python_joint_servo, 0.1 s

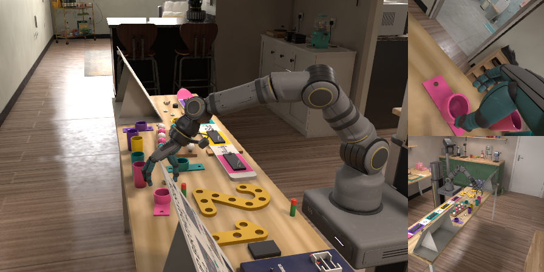R joints -12 36 -39 84 55 40 -53, 606 -105 70, 0 0 -100, 100 6 0, 56, tips 13 5 105, 18 73 105, 3 73 105. Torso joints 429. Base. Camera 761 880 589, -25 -90 -36, -97 26 2
arm.servo_j([-0.212, 0.629, -0.681, 1.473, 0.958, 0.699, -0.926])
arm.gripper.move(0.056)
arm.move_thumb(0.013, 0.005, 0.105)
arm.move_index(0.018, 0.073, 0.105)
arm.move_middle(0.003, 0.073, 0.105)
torso.move(0.429)
base.move(0.000, 0.000, 0.000)

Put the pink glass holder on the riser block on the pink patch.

arm.servo_j([-0.206, 0.632, -0.669, 1.489, 0.972, 0.681, -0.947])
arm.move_thumb(0.013, 0.004, 0.105)
arm.move_middle(0.003, 0.074, 0.105)
